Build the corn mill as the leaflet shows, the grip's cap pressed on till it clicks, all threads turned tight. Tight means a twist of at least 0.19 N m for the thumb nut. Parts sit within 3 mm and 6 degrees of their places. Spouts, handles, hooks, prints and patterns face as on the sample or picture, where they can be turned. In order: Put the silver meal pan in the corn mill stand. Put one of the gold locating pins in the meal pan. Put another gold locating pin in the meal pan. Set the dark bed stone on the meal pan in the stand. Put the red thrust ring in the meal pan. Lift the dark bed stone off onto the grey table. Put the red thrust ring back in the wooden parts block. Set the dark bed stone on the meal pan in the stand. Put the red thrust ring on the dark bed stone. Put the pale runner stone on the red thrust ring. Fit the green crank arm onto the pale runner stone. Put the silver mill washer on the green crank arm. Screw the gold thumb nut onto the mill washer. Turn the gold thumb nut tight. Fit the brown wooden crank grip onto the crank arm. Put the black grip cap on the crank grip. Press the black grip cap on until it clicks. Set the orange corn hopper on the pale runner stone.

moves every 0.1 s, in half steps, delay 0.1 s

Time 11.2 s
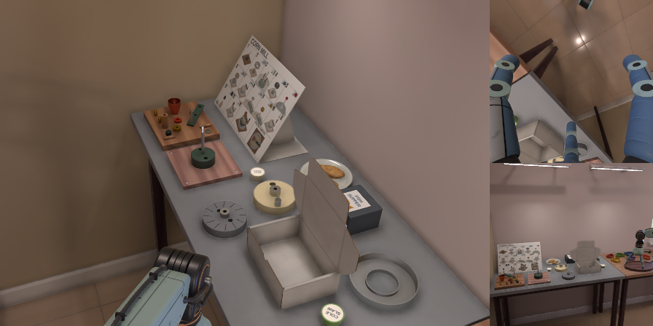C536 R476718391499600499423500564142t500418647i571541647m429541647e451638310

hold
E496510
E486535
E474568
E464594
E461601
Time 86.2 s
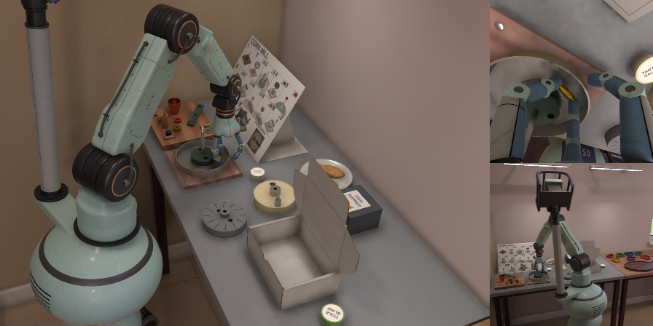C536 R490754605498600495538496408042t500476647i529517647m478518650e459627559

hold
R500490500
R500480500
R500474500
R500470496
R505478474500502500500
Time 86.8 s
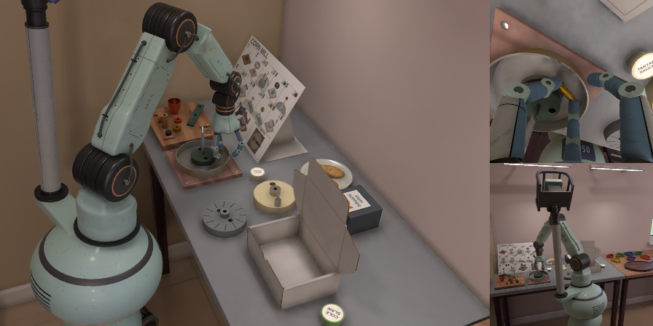C536 R490750605499600495538496408042t500476647i529517647m478518650e457625557

R508488451500504500500
R509496439499506502500
R511500435499508502500
R511502433500508500500
R511500433498506499500
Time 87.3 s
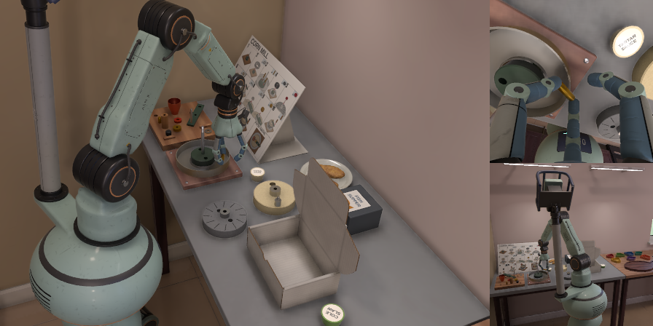C536 R491747592498600496534497406042t500476647i529517647m478518650e457620549

R511500433498506499500
R512500436500506500500
R511500433500508500500
R510504437498508499500
R507520453
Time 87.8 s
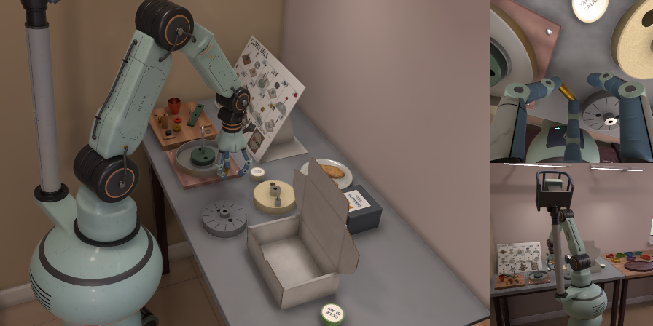C536 R495748572498600496527497404042t500476647i529517647m478518650e457616539

R505538474498502499500
R503548488
R502550496
R500540500500500500500
R499528502
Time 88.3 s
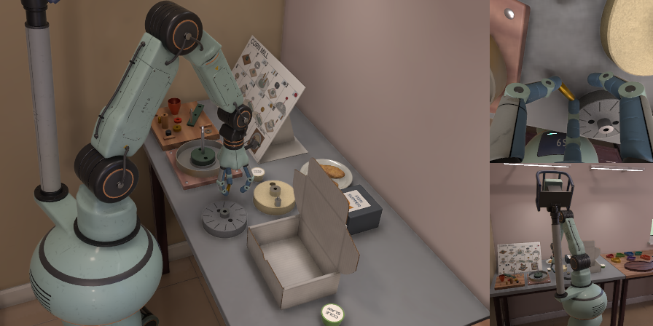C536 R496757567498600495525496403042t500476647i529517647m478518650e462620542

R500520500
R500514500
R500508500
hold
hold
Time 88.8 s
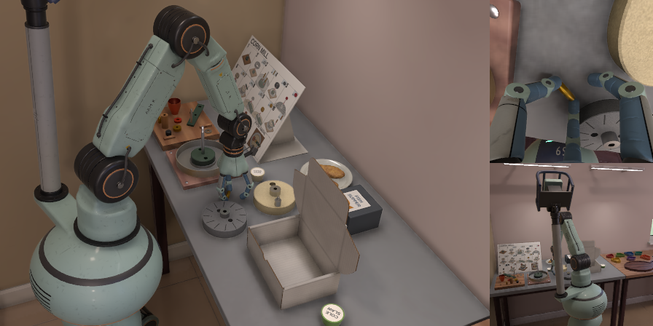C536 R496763567498600495525496403042t500476647i529517647m478518650e466623545

R500502500t500499500m503496499
R500504500t500499500m501500500
Rt500498500i502501500m498501500
R500500500t500497500i504502500m496502500
R500492500t500492499i507504500m487506498
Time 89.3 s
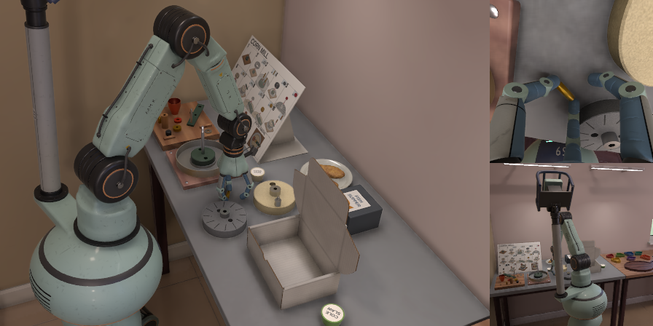C536 R496763567498600495525496403044t500473647i530517647m478518650e466623545

R500480500t500492499i504502500m488503497
R500470500502494501500t500496499i499499499m495500497
R498468499502486501500i495497500m501497499
R500474500502472501500m503497499
R500482500502460501500
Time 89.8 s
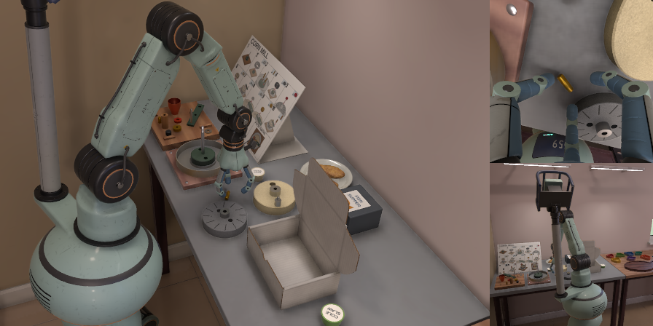C536 R496756567498600496533497406056t500466646i531518647m469519647e462619542

R500486500503454499500
R500488500503452499500m501499500
R500488500503456499500
R501490498503464499500
R501492498502474501500
